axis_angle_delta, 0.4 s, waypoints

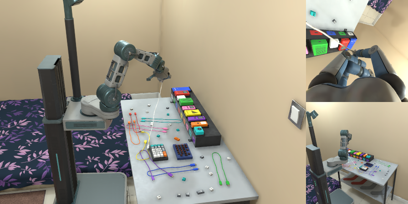R 516 277 269, 21 71 -67, 20 64 74, 0, tips 0 21 128, 9 0 153, 0 -19 96, -9 0 153. Base. Camera 322 -1707 1115, 6 89 -46, 100 -6 2

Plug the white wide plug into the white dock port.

position: 4.0 1.4 2.3; rotation: 0.44 -0.20 -0.88 5.4; thumb: 0.0 0.6 -0.7; index: -1.7 0.0 -1.2; middle: 0.0 -0.5 0.2; ring: 1.7 0.0 -1.2
base: 0.0 0.0 0.0
